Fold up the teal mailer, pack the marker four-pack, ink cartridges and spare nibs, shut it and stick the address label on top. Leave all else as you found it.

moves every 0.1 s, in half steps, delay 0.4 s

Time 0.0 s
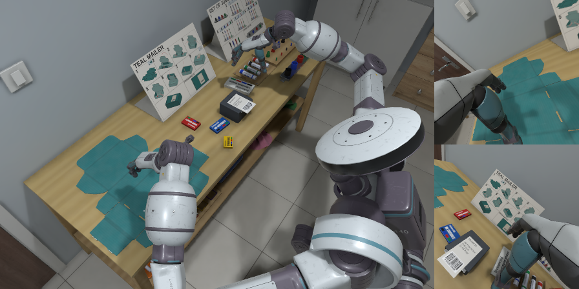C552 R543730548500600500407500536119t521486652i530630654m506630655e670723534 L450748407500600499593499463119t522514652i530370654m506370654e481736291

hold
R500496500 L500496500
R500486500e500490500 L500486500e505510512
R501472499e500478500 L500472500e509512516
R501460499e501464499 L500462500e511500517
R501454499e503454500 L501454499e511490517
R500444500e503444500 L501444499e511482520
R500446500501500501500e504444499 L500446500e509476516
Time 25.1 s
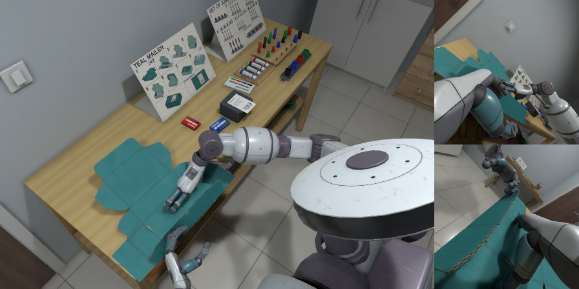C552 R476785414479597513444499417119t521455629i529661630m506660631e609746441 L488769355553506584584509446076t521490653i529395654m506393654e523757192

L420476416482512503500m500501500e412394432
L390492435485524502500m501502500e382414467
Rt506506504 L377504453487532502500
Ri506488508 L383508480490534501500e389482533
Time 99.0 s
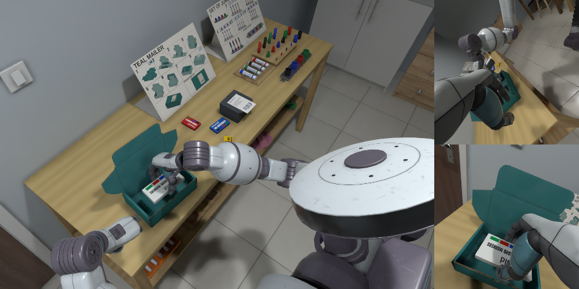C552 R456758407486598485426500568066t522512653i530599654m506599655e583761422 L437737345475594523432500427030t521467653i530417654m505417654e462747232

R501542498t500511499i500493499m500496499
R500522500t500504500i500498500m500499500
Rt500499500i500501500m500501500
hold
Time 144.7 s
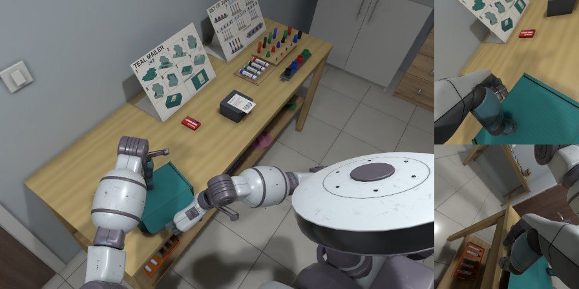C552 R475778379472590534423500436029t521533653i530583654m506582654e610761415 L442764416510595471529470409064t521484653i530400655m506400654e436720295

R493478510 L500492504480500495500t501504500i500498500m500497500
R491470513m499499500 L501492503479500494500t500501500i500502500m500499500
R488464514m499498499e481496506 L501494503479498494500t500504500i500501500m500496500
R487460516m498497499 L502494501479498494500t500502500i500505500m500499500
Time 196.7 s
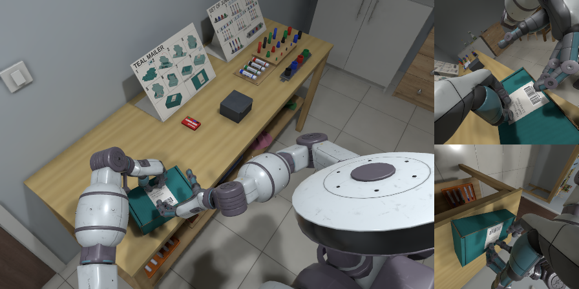C552 R471743393446528580437549440119t521487652i534630654m509631654e597740436 L448761406499600499419499442015t521460654i530424654m506424654e436724286

hold
Li500499501
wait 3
Lt498506502i500498501
hold
Li500497501m500500501
Li500497500
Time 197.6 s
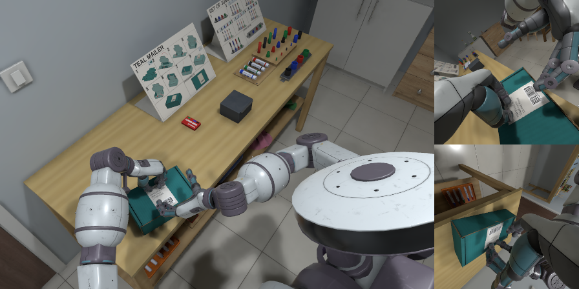C552 R471743393446528580437549440119t521487652i534629654m509631654e597739436 L449761406500600500419500442016t521461653i530425655m506424654e436724286

hold
hold
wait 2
Lm499499500
hold
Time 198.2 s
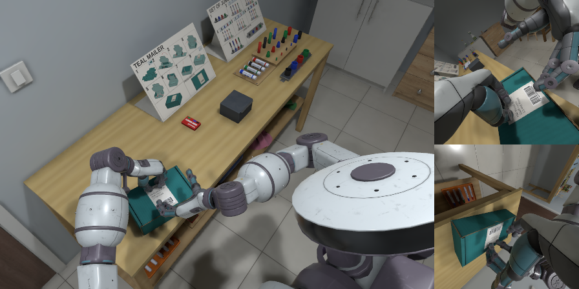C552 R471743393446528580437549440119t521487652i534629654m509631654e597739436 L448761406500600499419499442017t521460653i530423655m506424655e436724286

hold
Li501500500
Li500501500
hold
Lt498506501
hold
Lm501500500
Li500501500
hold
hold
hold
hold
hold
hold
hold
Li500501499
hold
hold
hold
Lt498506501i500499501m499500500
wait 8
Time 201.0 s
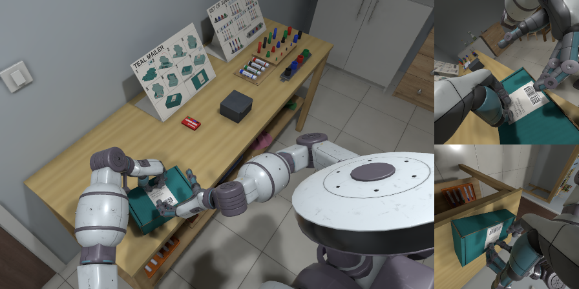C552 R471743393446528580437549440119t521487652i534629654m509631654e597740436 L448761406500600499419499442016t521460653i530424655m505424654e436724286

Li500499500m501500501
R506498510
R520490528 L498514499
R536482548
R548476565 Lm500499500
R552472574492502498500 L503514495
R552468583475510496500e587428540 L513514484
R552464592459516493500 L522514471t500505501
R552462600445520490500 L527514460501500498500
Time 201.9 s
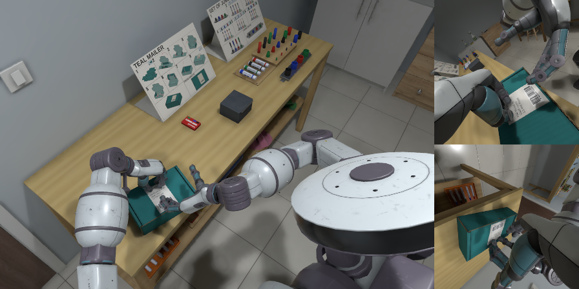C552 R476740400446528579437549440119t521487652i534630654m509631654e607734441 L448761406500600500419500442016t521461653i530423655m506424655e436724286

R553462603438522489500 L530514455t505502501
R552462600440522490500 L531516453t506501500
R544468590448520492500 L530516455t507500500
R532478570461516494500 L528514458t508499500
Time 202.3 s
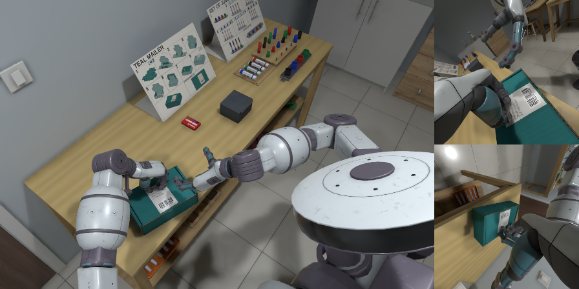C552 R488734418453546576434539436119t521487652i534630654m509631654e626717449 L452761403499600500418499442020t516464653i530424654m506423655e436726281

R519486546473510495500 L519514471t507503501i500496500m500496500
L503512495t506508501i500491500m500492500
L488512519t506513501i500486500m499488500
L477512536t505514501i500487500m500492500
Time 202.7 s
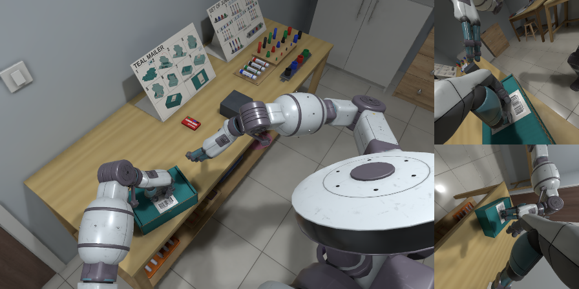C552 R497728435466573559428519434119t521487652i534630654m509631654e638705452 L457761395499600501418499442020t518464653i530424655m506423655e436727274

R498502504 L471510544t500513500m500494500
L468510546t496510500i500497500
L468510546t493503500i500498500
L469510543t494489499i500504499m500501500e501490538
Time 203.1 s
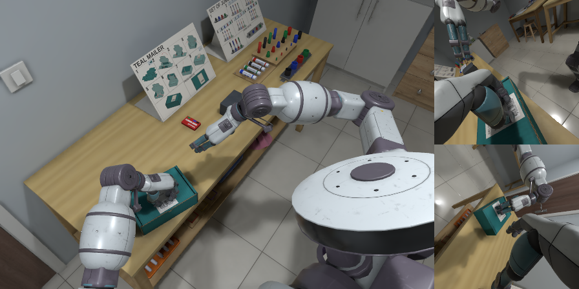C552 R500726440470581551425513435119t521487652i534630654m509631654e642702452 L458762394500600500418500442033t528468653i530413654m506415654e436728275

L478510534t496479497i500510499m500505500
Lt497472494i500515497m500508498
L496510507m500506499
Lt498513503i500496502m500496502
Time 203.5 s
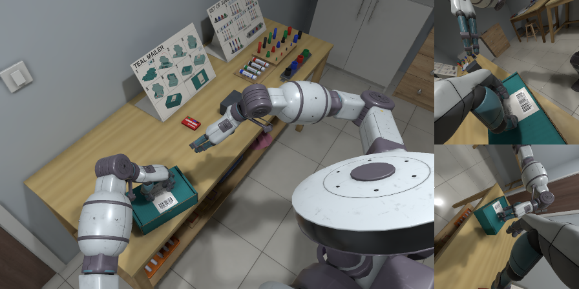C552 R500726440470581551425513435119t521487652i534630654m509631654e641702452 L452761403500600500419500442046t527476653i530407654m506412653e436726284

Li500490503m499493503
Li500489503m499491503
Lt499513502i500492502m499493502
R500504500 Lt499511501
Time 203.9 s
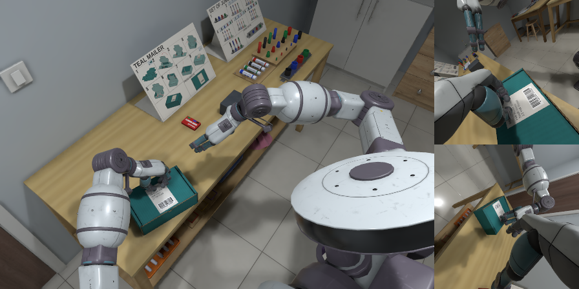C552 R500726440470581551425513435119t521487652i534630654m509631654e642702452 L450762406500600500418500442010t524450648i530421652m506419652e436725286

Lt499510501
Lt499508501
R499500502
Lm500498501
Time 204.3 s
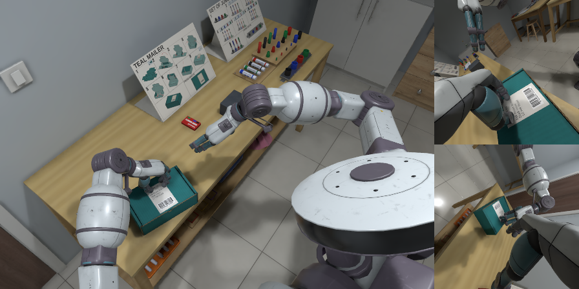C552 R500726440470581551425513435119t521487652i534630654m509631654e642702452 L450761406500600500419500442034t522467653i530413655m505412654e436725286

Lt499503501i500498500m501498501
Lm501499501
Li500499500
Lt499502500
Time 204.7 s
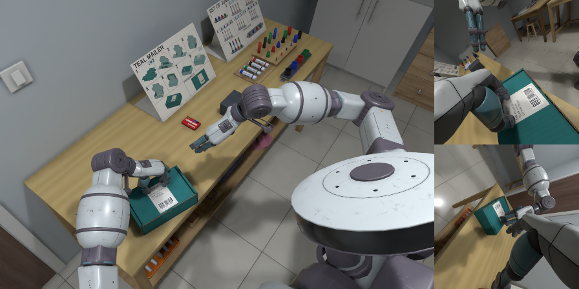C552 R500726440470581551425513435119t521487652i534630654m509631654e642702452 L450761406500600500419500442042t521473653i530411655m505411655e436725286

Lt499501499i500502499
Lm500499500
Lt498500500i500502499m500500501
Lt498499500i500501500
Lt498498500m500501500
hold
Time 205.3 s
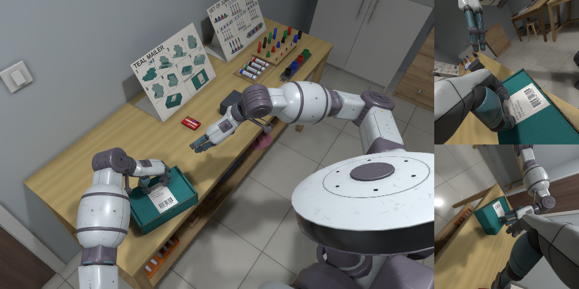C552 R500726440470581551425513435119t521487652i534630654m509631654e642702452 L450761406500600500419500442043t522474654i530410655m506411655e436725286

Lt499497500
Lt499497500
Lt499497500m500501500
Lt499497500
Lt499496500m500502500
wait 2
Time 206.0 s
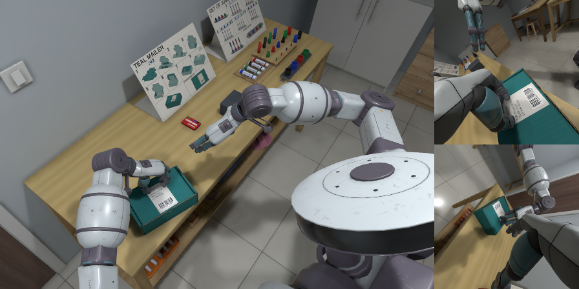C552 R500726440470581551425513435119t521487652i534630654m509631654e642702452 L450761406500600500419500442040t521473653i530413654m506412654e436725286

hold
Lt499496499
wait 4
Lm499500501
hold
Lm499499501
Lt500496500
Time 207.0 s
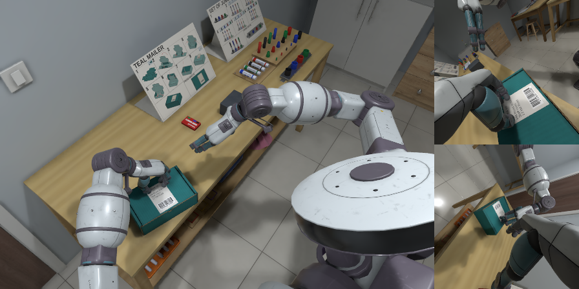C552 R500726440470581551425513435119t521487652i534630654m509631654e642702452 L450761406500600500418500442038t521471653i530413654m505414654e436725286

Lm500498501
hold
Lt500497500
hold
hold
Lm500498500
Lt501498499
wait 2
Lt501498500
Lt501499500i500499500m500497501
L502498501t501503500i500495500m501493501
L502474501t501508500i500490500m501488500
L499442497t500512500i500489500m501486500
L495418488t500513500i500490500m500490500
L486422461504500502500i500493500m499495500
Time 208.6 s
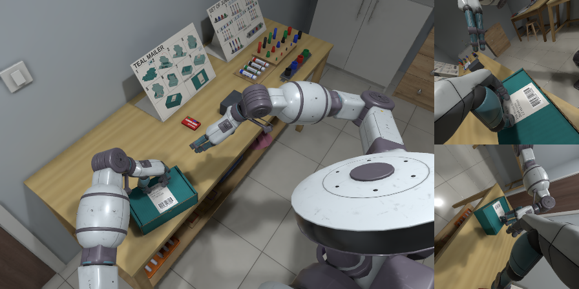C552 R500726440470581551425513435119t521487652i534630654m509631654e642702452 L450761406500600500419500442038t521471653i530413654m506413654e436725286

L474438428506500505500t500505500
L461458400508500506500e474480393
L454466387511500505500
L451470381511500505500
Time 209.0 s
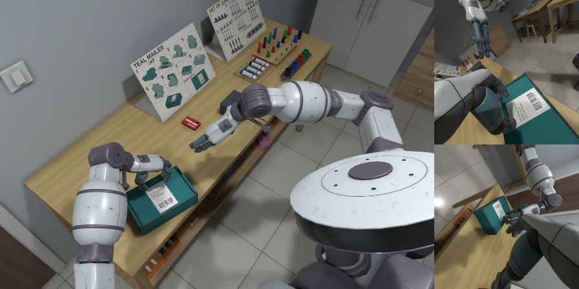C552 R500726440470581551425513435119t521487652i534630654m509631654e642702452 L449749404500600501419500442065t522484653i530400654m507397655e433720284

L453472380511500505500
L456474383510500507500
L457476391508500506500
L463478409506500505500e507466398
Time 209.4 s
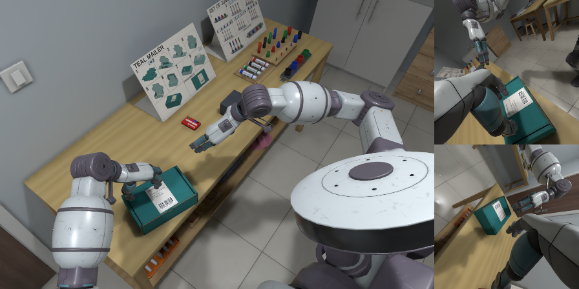C552 R500726440470581551425513435119t521487652i534630654m509631654e642702452 L442739384495600508419500442069t522487653i530397654m506396655e429716259

L474486433505500503500e508470423
L486492461
L494498486500500500500
hold
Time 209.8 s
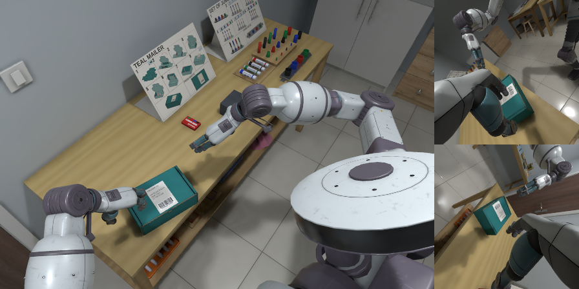C552 R500726440470581551425513435119t521487652i534630654m509631654e642702452 L434734363490598515419500442070t522487653i530397654m506396655e430712239

hold
hold
hold
hold
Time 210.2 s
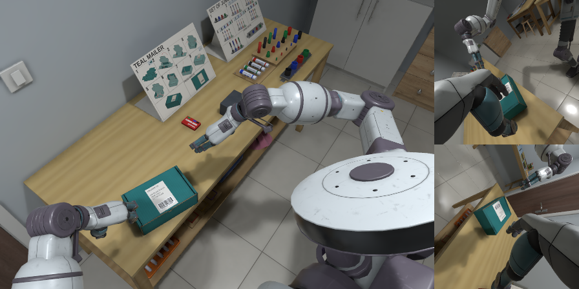C552 R500726440470581551425513435119t521487652i534630654m509631654e642702452 L430732354488598517419501442070t522487653i530397654m506396655e432708228

hold
hold
hold
hold
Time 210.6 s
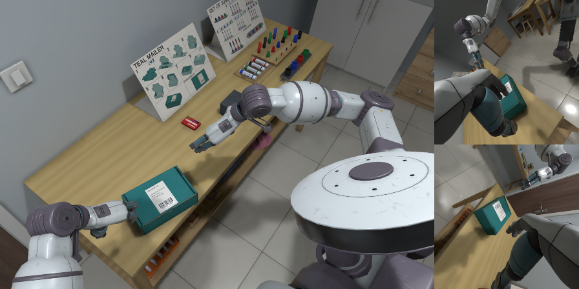C552 R500726440470581551425513435119t521487652i534630654m509631654e642702452 L430732354488598517419500442070t522487653i530397654m506396655e432708228

hold
hold
hold
hold
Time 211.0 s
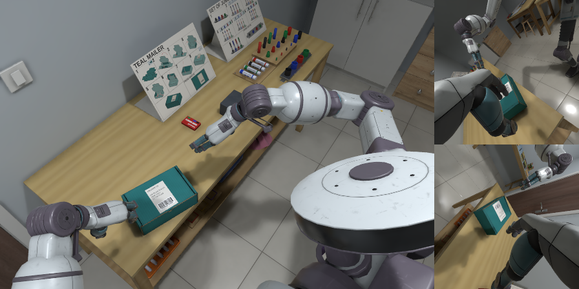C552 R500726440470581551425513435119t521487652i534630654m509631654e642702452 L430732354488598517419500442070t522487653i530397654m506396655e432708228

hold
hold
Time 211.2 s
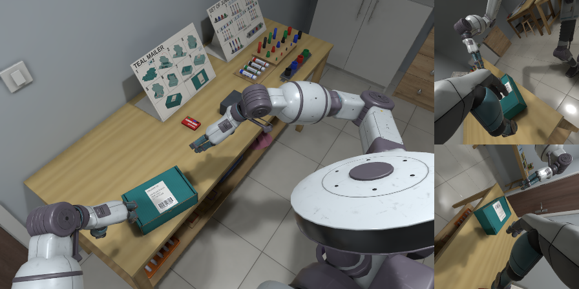C552 R500726440470581551425513435119t521487652i534630654m509631654e642702452 L430732354488598517419500442070t522487653i530397654m506396655e432708228

hold
hold
hold
hold
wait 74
done
